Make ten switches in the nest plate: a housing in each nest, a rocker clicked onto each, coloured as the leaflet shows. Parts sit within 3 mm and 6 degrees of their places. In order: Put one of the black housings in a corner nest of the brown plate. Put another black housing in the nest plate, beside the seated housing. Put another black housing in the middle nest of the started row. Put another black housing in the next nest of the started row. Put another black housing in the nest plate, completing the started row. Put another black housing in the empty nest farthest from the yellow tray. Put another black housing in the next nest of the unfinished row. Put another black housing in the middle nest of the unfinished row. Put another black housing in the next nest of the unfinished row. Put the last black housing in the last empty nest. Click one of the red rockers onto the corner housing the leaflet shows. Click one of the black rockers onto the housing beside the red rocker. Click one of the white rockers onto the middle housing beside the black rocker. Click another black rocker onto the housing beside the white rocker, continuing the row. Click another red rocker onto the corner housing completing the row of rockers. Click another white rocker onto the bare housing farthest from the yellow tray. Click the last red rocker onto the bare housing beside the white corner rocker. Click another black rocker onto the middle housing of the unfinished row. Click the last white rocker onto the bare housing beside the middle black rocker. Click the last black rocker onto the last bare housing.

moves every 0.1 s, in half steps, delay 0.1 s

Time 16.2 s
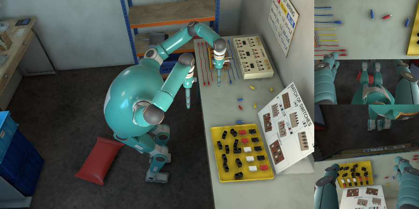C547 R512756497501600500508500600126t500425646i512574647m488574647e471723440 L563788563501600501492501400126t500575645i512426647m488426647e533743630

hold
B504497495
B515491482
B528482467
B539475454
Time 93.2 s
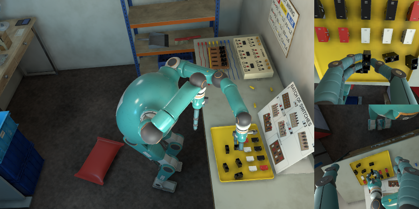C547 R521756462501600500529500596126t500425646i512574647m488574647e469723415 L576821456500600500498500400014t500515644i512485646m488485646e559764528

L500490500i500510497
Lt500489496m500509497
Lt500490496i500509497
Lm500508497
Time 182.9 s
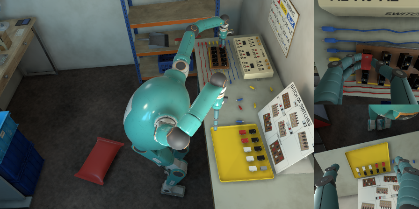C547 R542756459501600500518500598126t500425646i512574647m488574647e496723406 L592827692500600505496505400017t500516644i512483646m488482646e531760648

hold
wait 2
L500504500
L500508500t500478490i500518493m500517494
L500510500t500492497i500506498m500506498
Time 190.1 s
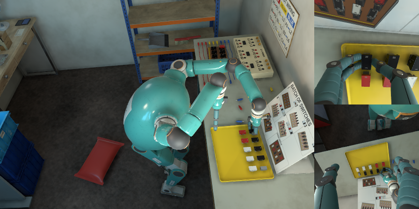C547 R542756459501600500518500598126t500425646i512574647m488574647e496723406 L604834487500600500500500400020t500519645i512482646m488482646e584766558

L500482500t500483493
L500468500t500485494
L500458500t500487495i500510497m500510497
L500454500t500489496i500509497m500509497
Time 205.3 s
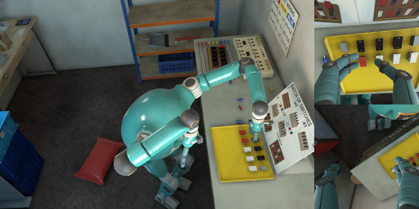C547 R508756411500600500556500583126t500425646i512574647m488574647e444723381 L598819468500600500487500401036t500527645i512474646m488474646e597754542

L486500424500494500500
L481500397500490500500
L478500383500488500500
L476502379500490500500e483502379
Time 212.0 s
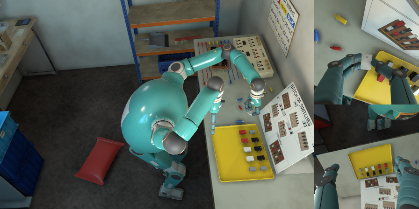C547 R538756454501600500518500598126t500425646i512574647m488574647e492723401 L606820514500600503538502407017t500517644i512483646m488482646e579756579

L488500625507512501500
L488498625507512501500e461490594
L488500625507512501500
L487500624507510501500
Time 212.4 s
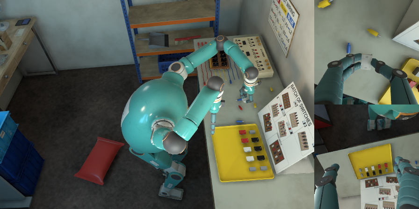C547 R538757454501600500518500598126t500425646i512574647m488574647e492723401 L603820541501600507530507405017t500517644i512483646m488482646e572755601

L488500625508510503500
L488500625508512503500
L488500625509512500500
L488500625509510500500e431500567
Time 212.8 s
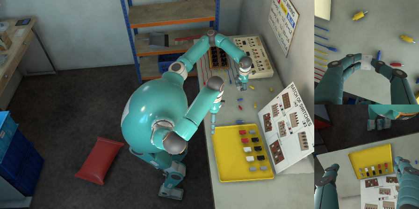C547 R538756454501600500518500598126t500425646i512574647m488574647e492723401 L600820568501599512522512403017t500517644i512483646m488482646e560756620

L488500625508510503500e429496559
L487498624508510503500
L488500625507510501500
L488500625507512501500
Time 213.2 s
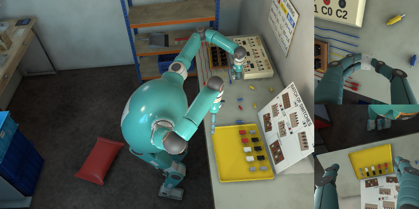C547 R538756454501600500518500598126t500425646i512574647m488574647e492723401 L598820595501598518514517403017t500517644i512483646m488482646e544756634

L488500625508512503500
L486500626510510502500
L488500625509510500500
L487500624507512501500
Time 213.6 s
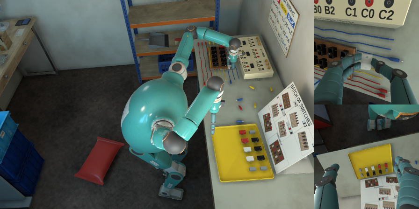C547 R538756454501600500518500598126t500425646i512574647m488574647e492723401 L595820622501597523506523403017t500517644i512483646m488482646e529757642

L487500624508512503500
L487498624508510503500e461506511
L490498620508510503500e469508509
L489500611507510501500
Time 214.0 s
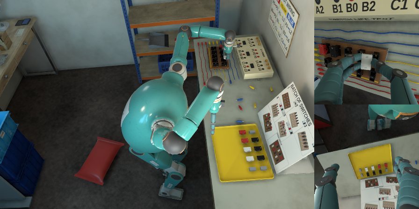C547 R538757454501600500518500598126t500425646i512574647m488574647e492723401 L592820649502596528498528404017t500517644i512483646m488482646e519758645

L491502583507508501500
L493504556505504502500
L498510526
L499518507
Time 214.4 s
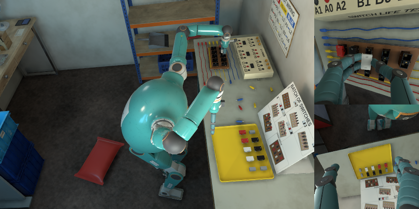C547 R538756454501600500518500598126t500425646i512574647m488574647e492723401 L590820666502595531493531405017t500517644i512483646m488482646e515758646

L500518500
L502512499
hold
L500502500
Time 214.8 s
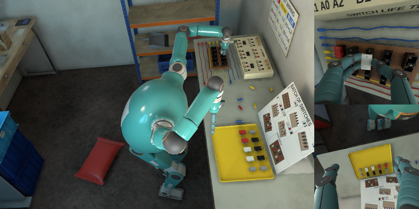C547 R538756454501600500518500598126t500425646i512574647m488574647e492723401 L590823666502595531493531405017t500517644i512483646m488482646e515758646

hold
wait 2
L501504497
L503508496501496497500
L503510496
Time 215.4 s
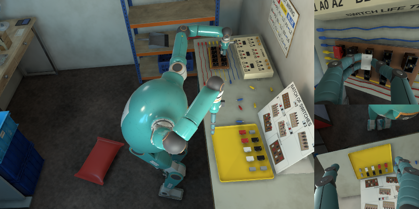C547 R538756454501600500518500598126t500425646i512574647m488574647e492723401 L590824666502595531493531405017t500517644i512483646m488482646e515758646

L503510496
L501508497
L500506500
hold
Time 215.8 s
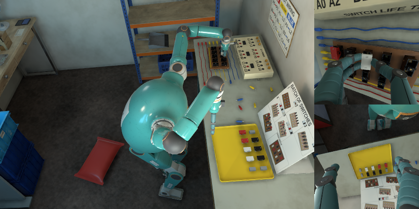C547 R538756454501600500518500598126t500425646i512574647m488574647e492723401 L591826665502595532495532405017t500517644i512483646m488482646e516758646

L499502503
L500500504496498500500
L501500506487498502500
L502500508479500502500
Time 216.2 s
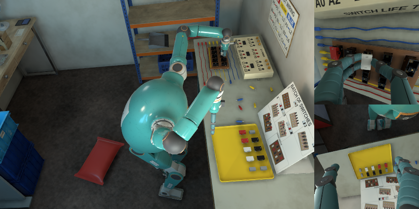C547 R538756454501600500518500598126t500425646i512574647m488574647e492723401 L591826666502596529496529404017t500517644i512483646m488482646e516758646

L502500508473500500500
L501502506473500500500
L500504504476500501500
L500506504485500501500
